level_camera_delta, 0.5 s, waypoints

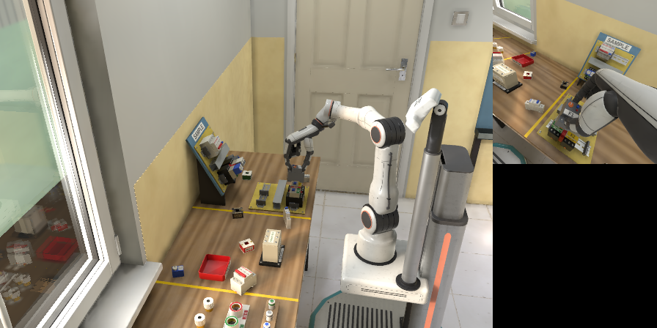R 188 1016 1780, -11 94 -31, -99 -11 2, 24, tips 21 34 176, 21 94 178, 9 64 89, -15 61 80, -31 59 73. Camera 1215, -2 49 87, 100 3 0

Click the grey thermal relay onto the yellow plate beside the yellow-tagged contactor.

R521558599517522486485t502523495i504477494m500499500r500501500l501500501
